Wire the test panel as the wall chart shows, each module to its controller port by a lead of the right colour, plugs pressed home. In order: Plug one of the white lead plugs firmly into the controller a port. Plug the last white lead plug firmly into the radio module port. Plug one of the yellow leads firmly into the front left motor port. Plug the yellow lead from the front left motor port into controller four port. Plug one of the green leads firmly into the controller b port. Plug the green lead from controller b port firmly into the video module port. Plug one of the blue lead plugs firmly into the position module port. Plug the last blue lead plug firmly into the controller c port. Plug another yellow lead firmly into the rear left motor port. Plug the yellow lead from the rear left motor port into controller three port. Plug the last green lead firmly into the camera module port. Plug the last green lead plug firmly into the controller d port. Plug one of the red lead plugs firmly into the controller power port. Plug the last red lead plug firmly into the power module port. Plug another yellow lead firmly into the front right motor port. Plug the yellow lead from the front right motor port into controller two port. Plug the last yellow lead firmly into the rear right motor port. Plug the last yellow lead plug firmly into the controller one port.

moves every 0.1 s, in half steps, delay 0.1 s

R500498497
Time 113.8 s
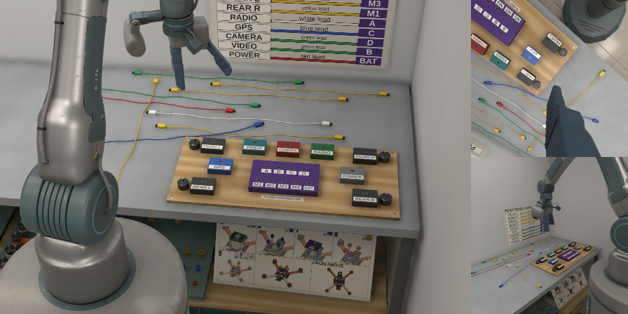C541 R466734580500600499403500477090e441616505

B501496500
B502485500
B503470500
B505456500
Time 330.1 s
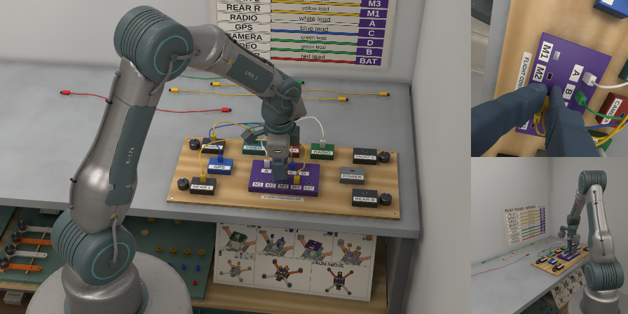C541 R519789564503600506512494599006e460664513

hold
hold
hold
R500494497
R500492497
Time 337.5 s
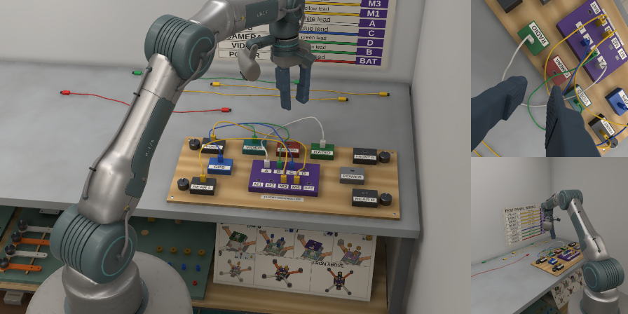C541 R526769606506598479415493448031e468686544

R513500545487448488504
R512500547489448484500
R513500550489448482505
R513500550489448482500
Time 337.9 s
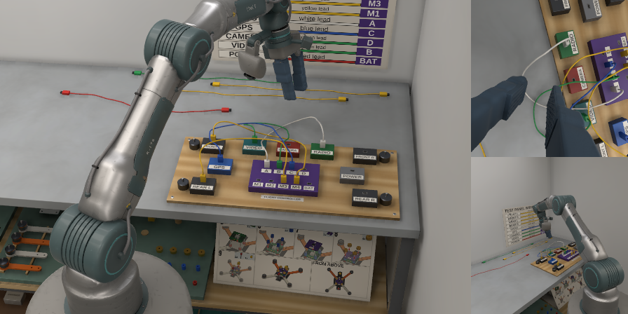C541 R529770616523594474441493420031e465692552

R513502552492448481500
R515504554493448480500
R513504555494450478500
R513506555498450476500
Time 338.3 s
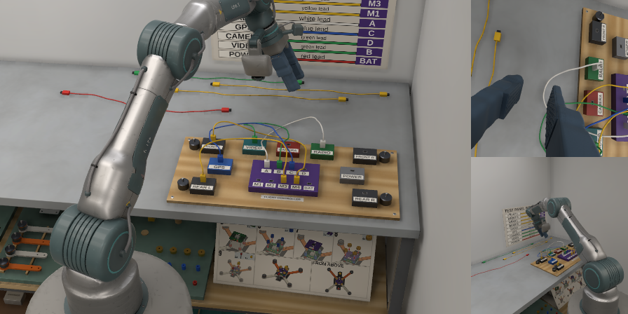C541 R532771628545587481475492404036e461695557

R514506558501450476500
R514506561502450474500
R515510566503452472500
R514514571506456469500
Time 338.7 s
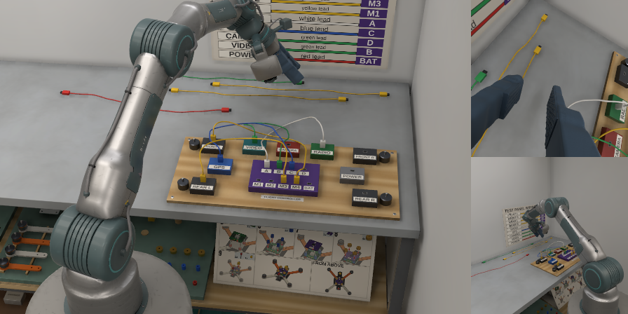C541 R536773641563578500510491401036e457694558

R516518575509464464500
R515528579512478461500
R515538579514488458500
R513544565515494461500
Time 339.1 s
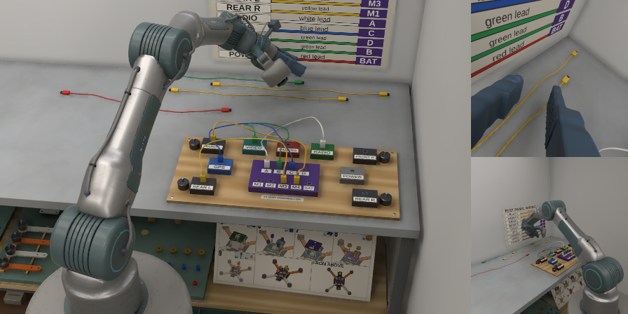C541 R539777657578559521533489406036e456700563

R509546544514496465500
R506542522511498476500
R504538505
R500518497504500495500
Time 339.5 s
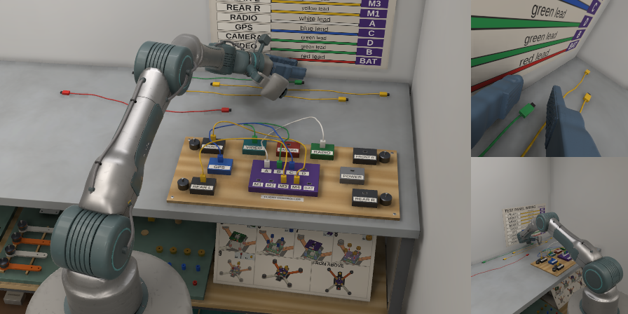C541 R542788668589537527534489407036e456717572

hold
hold
R500498497
hold
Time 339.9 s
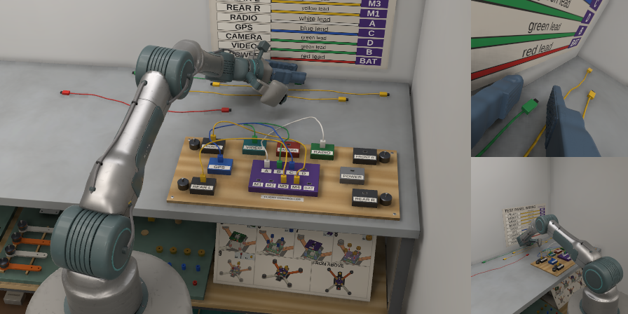C541 R542791668589535528534489406036e456719573

hold
R499498502499500504497
R499502504498500509495
R498504506497500510500
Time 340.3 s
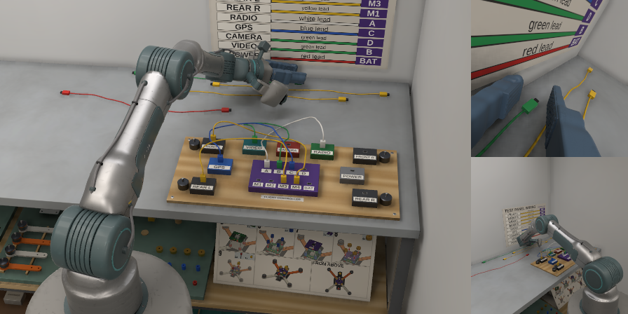C541 R542791668589536528534489406036e456719573

R498504506497500508500
R498506503499500504500
R498512499
R500512497
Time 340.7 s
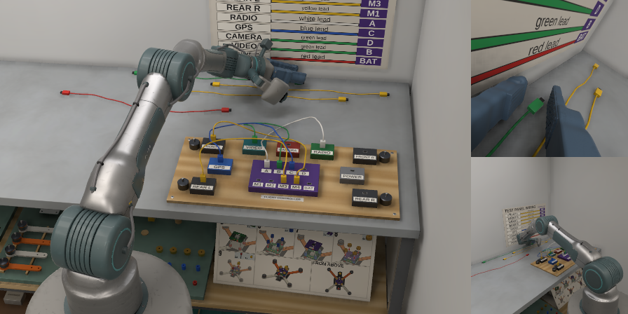C541 R542793670587542527534490407031e457721573

R500508497
R500504497
hold
hold
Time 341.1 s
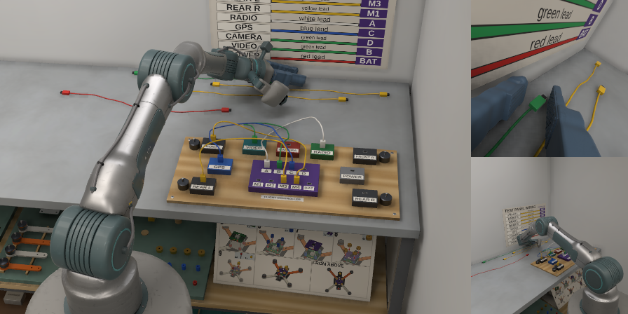C541 R542795670587542527534490407030e457722574

R500504497497500500469
hold
hold
hold
R499500494500500500500
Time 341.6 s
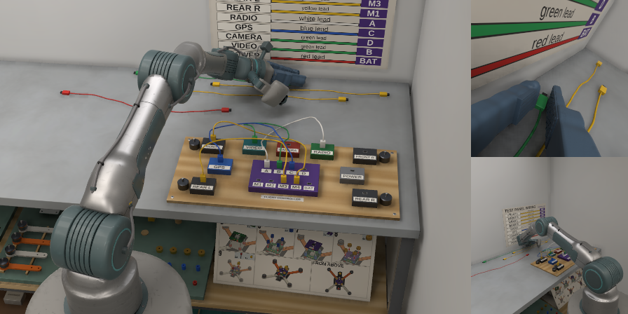C541 R542795670586542527534490407011e457722574

hold
hold
hold
R500498497500500500513
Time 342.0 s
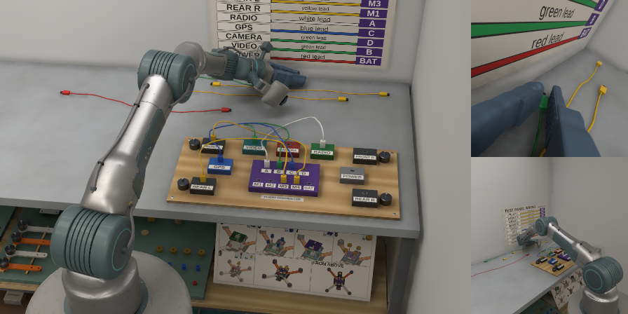C541 R542795670586542527535490407010e457722574

R500494497500500500517
R500488497
R501480496500500500517
R500474493
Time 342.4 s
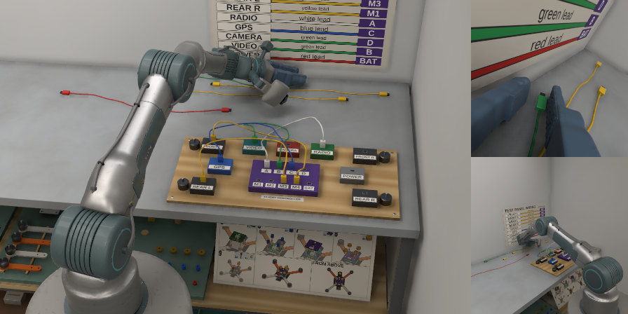C541 R542794670586542527535490407029e457722574

R500474493
hold
R498494496
hold
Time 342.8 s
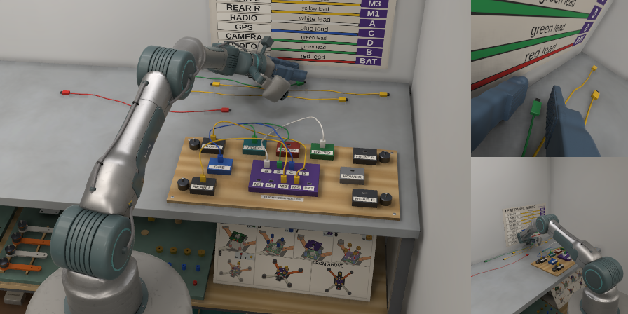C541 R542790670586542527535490407029e457719572

hold
hold
R501498498501488498500
R504498501502478497500
R506498499502472497500
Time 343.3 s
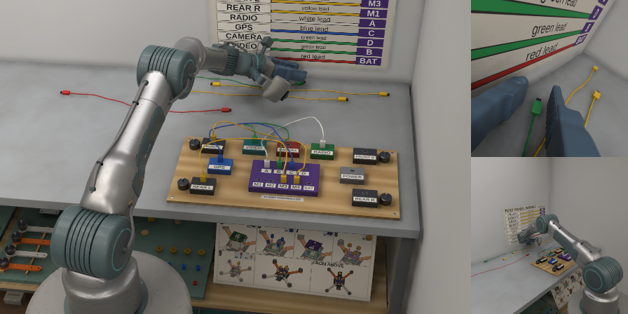C541 R542791670586542530538490408029e457717572

R502500501502472497500
R502500501502472497500
R502500501502472497500
R502500501502472497500
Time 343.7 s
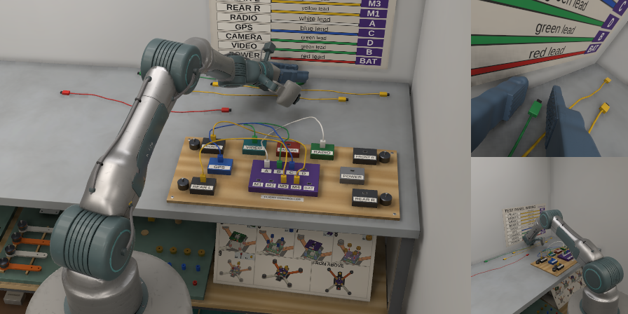C541 R543791671579539548555490417029e461712568

R502500501502474497500
R500502500502474497500
R501500498502474497500
R500506500501482498500
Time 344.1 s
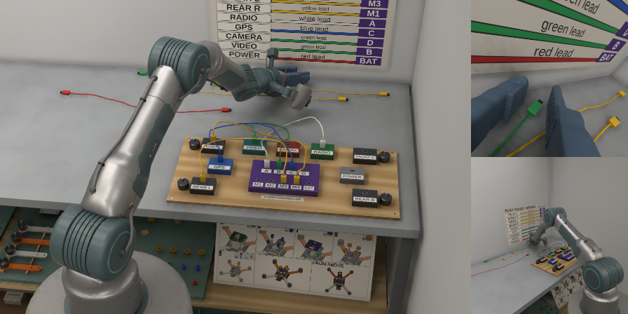C541 R544792671569537563570490429029e465709564

R500510500
R497512500
R497508498
hold
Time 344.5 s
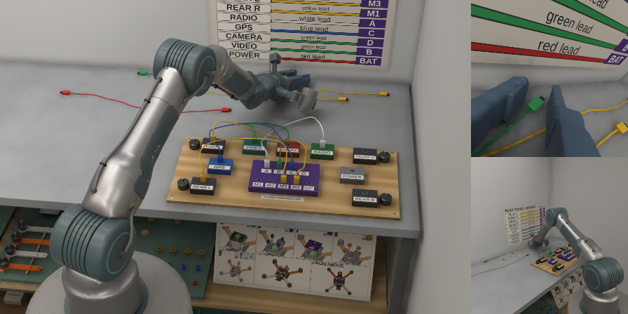C541 R544794671564536569575490435029e468710563

hold
R500508497498500499471
hold
hold
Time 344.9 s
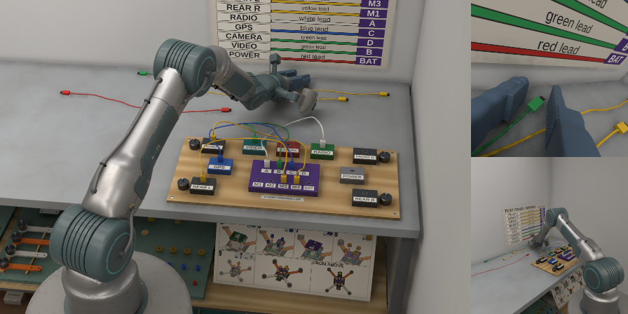C541 R544794671564535569575491435029e468710563

hold
hold
hold
hold
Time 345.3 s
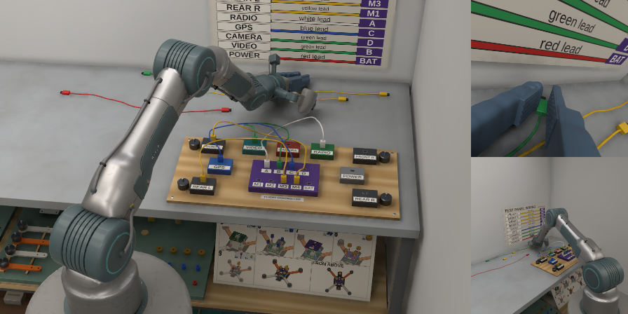C541 R544795672563535569576490435011e468710564

hold
R501500496500500500512
R500496497500500500516
R501488496500500500500
R501480496500500500514
R501476496
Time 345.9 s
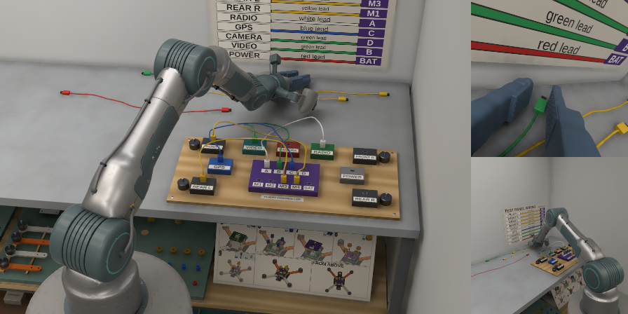C541 R544794671563535569576491436027e468710563

R502474494
R501482496
hold
hold
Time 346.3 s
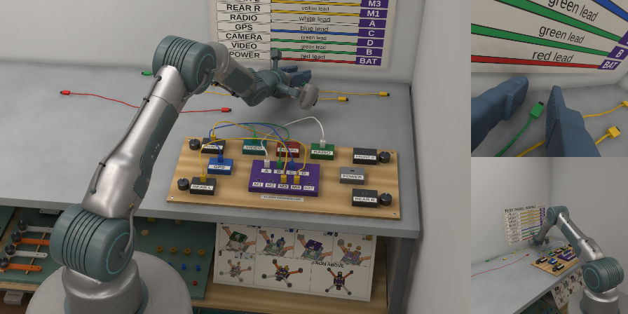C541 R544790671563535569576491436029e468707562

hold
hold
R500498497500510500497
R500500497500522500494
R497502498500526500500
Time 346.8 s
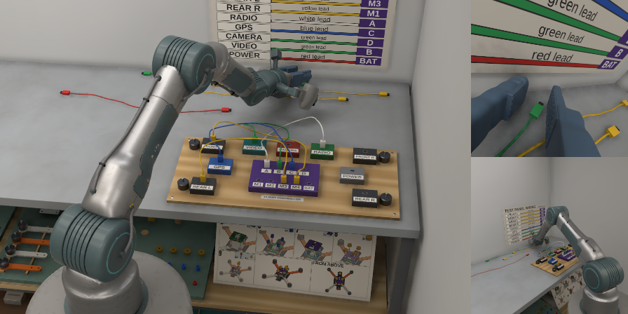C541 R545791671565535567574491433029e467707562

R498502496498526499493
R501502496498526499500
R499504494500524500500
R498508496500516500500
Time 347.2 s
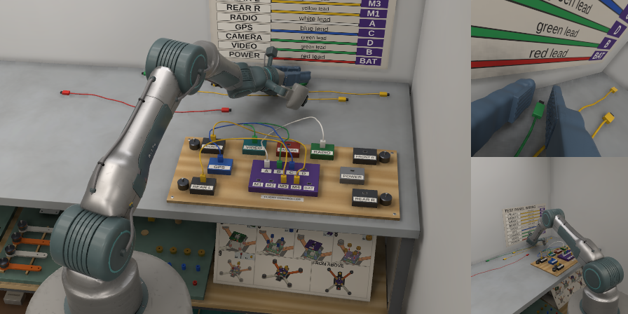C541 R545792671577535553560490421021e463712567

R498512496
R500512497
R500508497
hold
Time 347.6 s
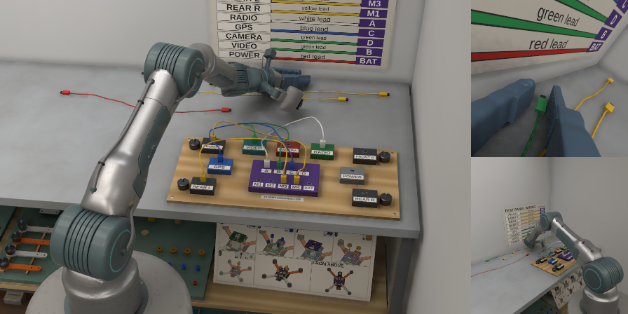C541 R545795671580535548554490417020e461715569

hold
R500504497499500502480
hold
hold
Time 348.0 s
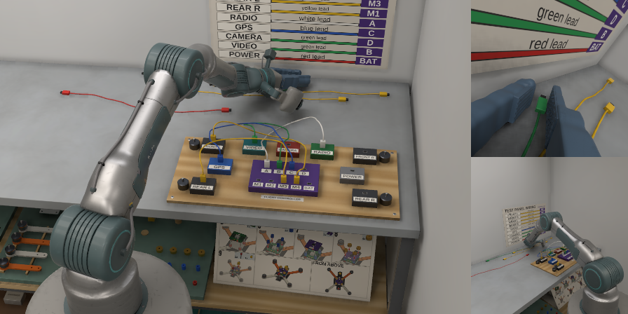C541 R545795671580535548554490417020e462715569

hold
hold
hold
hold
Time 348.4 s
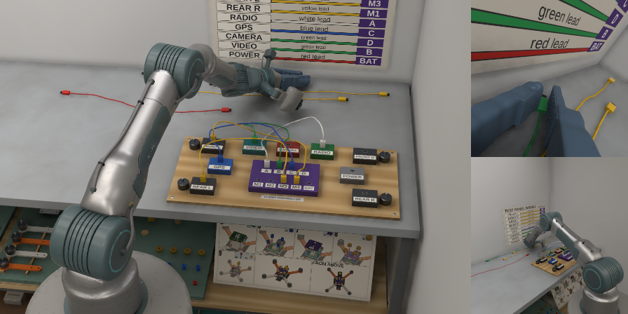C541 R545795671580536548554490417010e461716569

hold
R495476496500500500500
R488448496
R472416494
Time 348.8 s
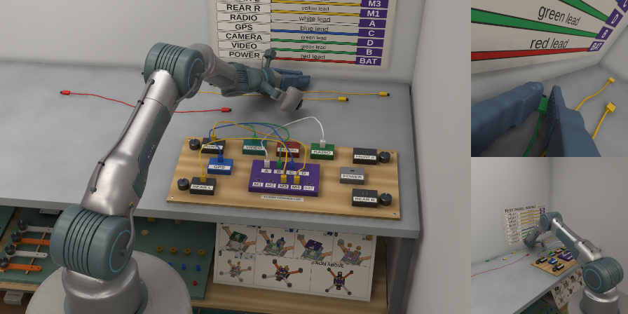C541 R544794671580536548554490417010e461715569

R457408490
R436406485499502502500
R420410482498502503500
R412410481498502503500
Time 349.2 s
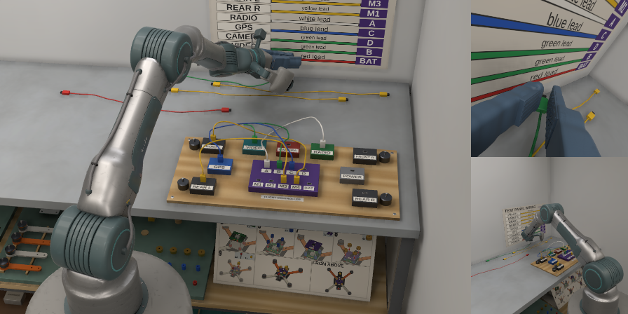C541 R536776669580536548554490417010e455700563

R410412480498502503500
R410414480499502504500
R409414481498502503500
R409414481498502503500
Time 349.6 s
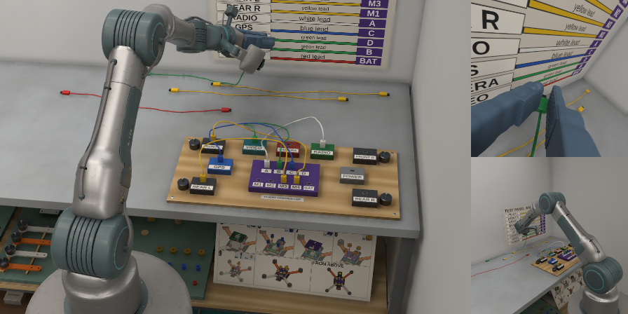C541 R517758665580538547554490416010e443685555

R409414481498502503500
R410414480
R410414480498500503500
R409414481
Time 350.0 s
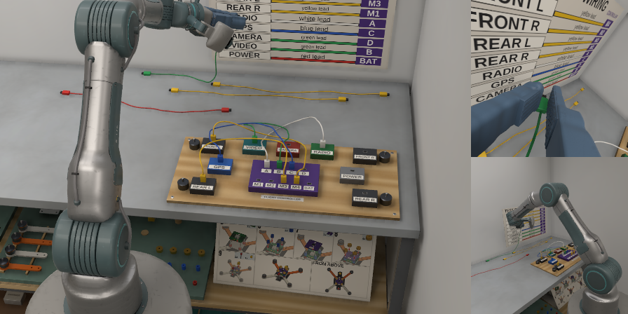C541 R498740661579541545553490416010e433675546

R409412481498502503500
R409414481
R410414480499502504500
R412416481
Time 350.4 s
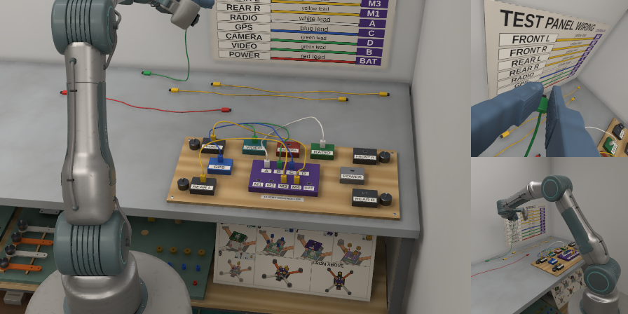C541 R478722658579543544553489416010e425669537

R416418482499502502500
R423426482499502502500
R434434478499500502500
R453440462499500502500
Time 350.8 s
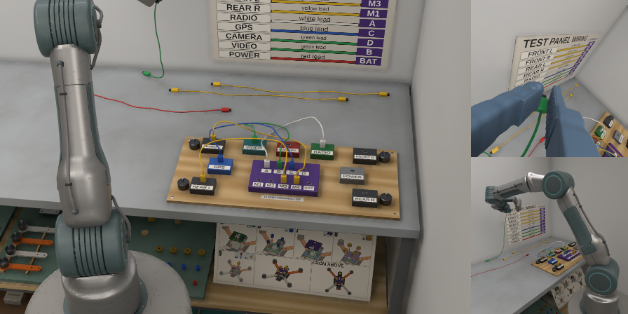C541 R460705654578545542552490415010e419666532

R475448446
R505466434
R528484426
R541494426
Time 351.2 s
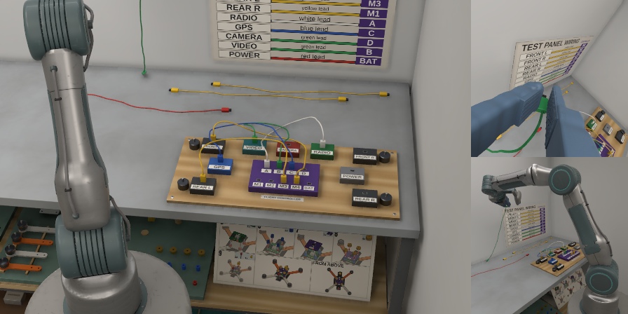C541 R454695644578546543552490415010e418661522

R544498425499502502500
R544502425498502503500
R544506428
R546518432495502506500
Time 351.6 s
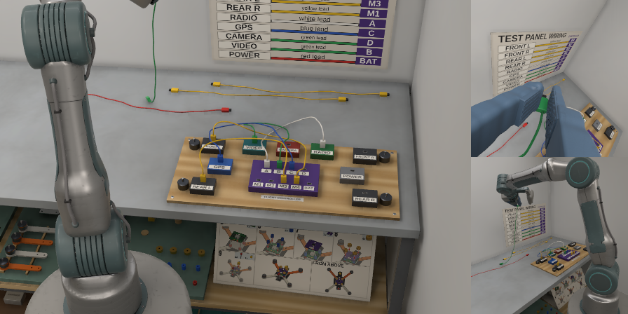C541 R464695628578547542552490415010e422656506

R547532441492502514500
R548554453486502522500
R548572463482504527500
R549588472479506532500
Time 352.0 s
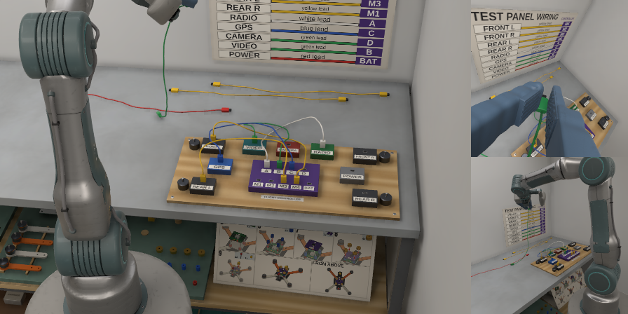C541 R474703616573556539552490415010e425654497

R551596473478508536500
R551592473479516537500
R549584472482526537500
R545568474486538532500
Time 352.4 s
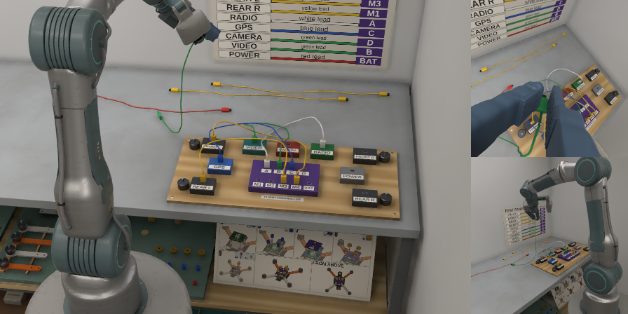C541 R485723610558578524549490413010e428655503

R543552477489546527500
R537540478493548522500
R534534478496550522500
R531530479500550520500
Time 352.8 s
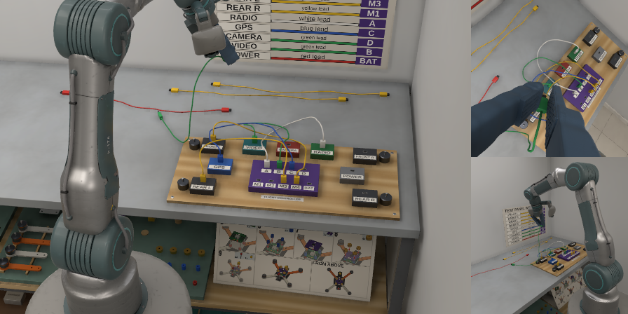C541 R494736605543590501522490403010e436659517

R532528481501552518500
R532526481501552518500
R530526483504550518500
R529526485507550518500
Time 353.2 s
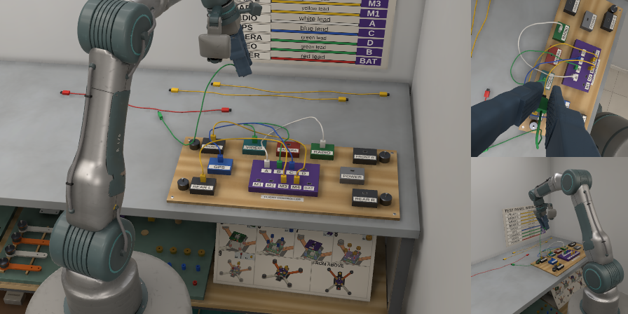C541 R501742602527595487484491402010e444664525

R529526485508552516500
R529526485510552517500
R531524486511550516500
R531524486512550514500
